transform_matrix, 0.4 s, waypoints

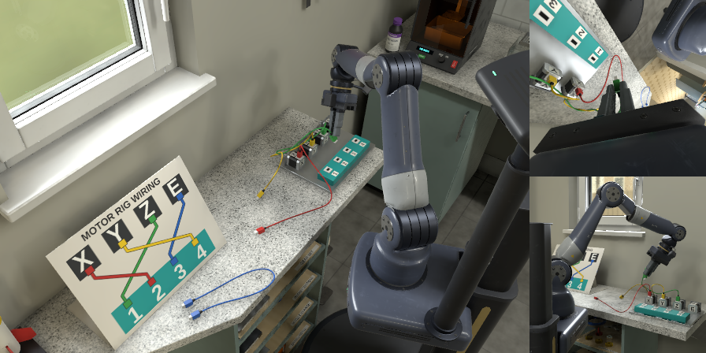R 289 -346 194, -1 53 -85, -67 62 40, 11. Base. Camera 223 851 1180, 16 -69 -71, -97 -23 0
matrix: -0.738 -0.674 -0.010 0.289 -0.574 0.621 0.533 -0.346 -0.354 0.400 -0.846 0.194; gripper: 0.011
base: 0.000 0.000 0.000

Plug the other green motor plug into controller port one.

matrix: -0.388 -0.892 0.230 0.278 -0.664 0.444 0.602 -0.375 -0.639 0.081 -0.765 0.130; gripper: 0.000
